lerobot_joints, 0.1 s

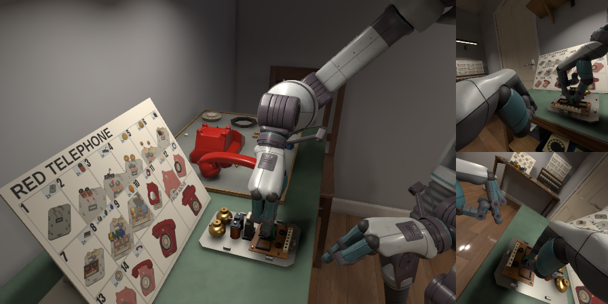R joints 47 29 -48 105 41 -62 4, 646 11 39, 3 6 -100, 68 73 7, 0, tips 23 46 152, 24 70 154, 9 56 78. L joints -2 14 -8 121 -4 -23 42, 576 148 46, 62 -37 -70, -79 -24 -57, 0, tips 29 -54 100, 26 -59 153, 8 -54 93. Torso joints 524. Base. Camera 924 523 503, -31 -84 -44, -94 34 1
{"right_j1.pos": 47.2, "right_j2.pos": 29.1, "right_j3.pos": -47.6, "right_j4.pos": 104.8, "right_j5.pos": 41.4, "right_j6.pos": -62.2, "right_j7.pos": 3.5, "right_grip.pos": 0, "right_thumb_x.pos": 22.8, "right_thumb_y.pos": 45.6, "right_thumb_z.pos": 152.3, "right_index_x.pos": 24.4, "right_index_y.pos": 70.4, "right_index_z.pos": 154.1, "right_middle_x.pos": 8.8, "right_middle_y.pos": 56.1, "right_middle_z.pos": 78.1, "left_j1.pos": -2.3, "left_j2.pos": 14.5, "left_j3.pos": -8.5, "left_j4.pos": 121.1, "left_j5.pos": -4.4, "left_j6.pos": -23.4, "left_j7.pos": 42.1, "left_grip.pos": 0, "left_thumb_x.pos": 29.5, "left_thumb_y.pos": -53.5, "left_thumb_z.pos": 100.1, "left_index_x.pos": 26.0, "left_index_y.pos": -59.0, "left_index_z.pos": 153.3, "left_middle_x.pos": 8.4, "left_middle_y.pos": -54.0, "left_middle_z.pos": 93.3, "t1.pos": 523.8, "forward.pos": 0.0, "left.pos": 0.0, "turn_left.pos": 0.0}

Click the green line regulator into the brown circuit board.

{"right_j1.pos": 46.7, "right_j2.pos": 28.7, "right_j3.pos": -48.1, "right_j4.pos": 103.2, "right_j5.pos": 40.9, "right_j6.pos": -61.0, "right_j7.pos": 2.8, "right_grip.pos": 0, "right_thumb_x.pos": 27.9, "right_thumb_y.pos": 86.6, "right_thumb_z.pos": 131.3, "right_index_x.pos": 33.2, "right_index_y.pos": 30.6, "right_index_z.pos": 131.8, "right_middle_x.pos": 8.8, "right_middle_y.pos": 56.1, "right_middle_z.pos": 78.0, "left_j1.pos": -1.7, "left_j2.pos": 14.6, "left_j3.pos": -8.5, "left_j4.pos": 121.0, "left_j5.pos": -4.2, "left_j6.pos": -23.7, "left_j7.pos": 42.2, "left_grip.pos": 0, "left_thumb_x.pos": 29.6, "left_thumb_y.pos": -55.1, "left_thumb_z.pos": 100.1, "left_index_x.pos": 25.5, "left_index_y.pos": -59.8, "left_index_z.pos": 153.6, "left_middle_x.pos": 8.3, "left_middle_y.pos": -54.0, "left_middle_z.pos": 93.2, "t1.pos": 522.4, "forward.pos": 0.1, "left.pos": 0.3, "turn_left.pos": 0.0}
